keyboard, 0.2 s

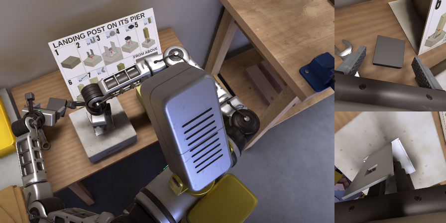R -172 1051 453, 0 100 0, -20 0 98, 18. L -380 1085 520, 9 71 70, 99 0 -13, 89. Base. Camera 1914, 7 90 43, 100 -7 0

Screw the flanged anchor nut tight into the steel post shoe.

R> e1 x8
